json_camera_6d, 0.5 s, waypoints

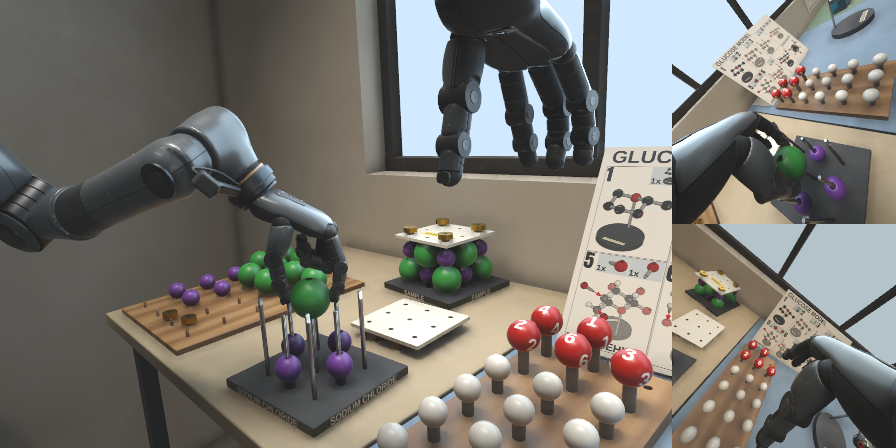R 129 -51 377, 8 98 20, 80 -18 57, 96, tips 17 -13 122, 29 106 123, 6 107 125, -18 107 121. L -32 84 610, 7 98 19, -99 9 -7, 28, tips 16 -16 124, 26 -75 125, 6 -45 64, -13 -42 57. Base. Camera 329, -8 -98 -20
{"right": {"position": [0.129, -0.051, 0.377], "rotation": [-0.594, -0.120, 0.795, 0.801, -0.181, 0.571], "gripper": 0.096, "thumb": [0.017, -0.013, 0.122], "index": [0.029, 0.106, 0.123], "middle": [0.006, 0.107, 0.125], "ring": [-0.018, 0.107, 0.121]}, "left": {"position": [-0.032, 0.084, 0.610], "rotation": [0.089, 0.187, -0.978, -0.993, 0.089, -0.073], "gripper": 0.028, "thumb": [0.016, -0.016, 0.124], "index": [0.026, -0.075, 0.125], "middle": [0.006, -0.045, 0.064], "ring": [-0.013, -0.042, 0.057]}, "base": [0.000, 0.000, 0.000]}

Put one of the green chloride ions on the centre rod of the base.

{"right": {"position": [0.129, -0.051, 0.377], "rotation": [-0.594, -0.120, 0.795, 0.801, -0.181, 0.571], "gripper": 0.096, "thumb": [0.017, -0.013, 0.122], "index": [0.029, 0.106, 0.124], "middle": [0.006, 0.107, 0.125], "ring": [-0.018, 0.107, 0.121]}, "left": {"position": [-0.029, 0.136, 0.621], "rotation": [0.089, 0.187, -0.978, -0.993, 0.090, -0.073], "gripper": 0.029, "thumb": [0.016, -0.015, 0.124], "index": [0.026, -0.076, 0.125], "middle": [0.006, -0.045, 0.064], "ring": [-0.014, -0.041, 0.057]}, "base": [0.000, 0.000, 0.000]}
